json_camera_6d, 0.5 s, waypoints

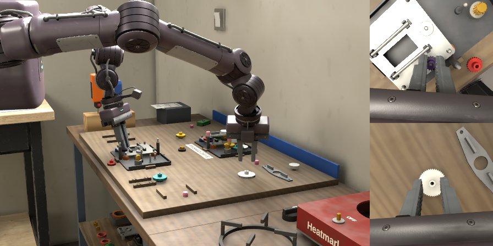R 171 91 1357, 5 83 55, 99 2 -12, 23. L -188 67 1527, 24 96 13, -38 22 -90, 11. Base. Camera 487, -1 -97 -24
{"right": {"position": [0.171, 0.091, 1.357], "rotation": [0.115, -0.556, 0.823, 0.992, 0.023, -0.123], "gripper": 0.023}, "left": {"position": [-0.188, 0.067, 1.527], "rotation": [0.893, -0.169, -0.417, -0.377, 0.222, -0.899], "gripper": 0.011}, "base": [0.000, 0.000, 0.000]}

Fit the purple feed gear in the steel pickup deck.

{"right": {"position": [0.171, 0.095, 1.358], "rotation": [0.115, -0.557, 0.823, 0.992, 0.023, -0.122], "gripper": 0.023}, "left": {"position": [-0.187, 0.071, 1.529], "rotation": [0.893, -0.170, -0.417, -0.378, 0.222, -0.899], "gripper": 0.000}, "base": [0.000, 0.000, 0.000]}
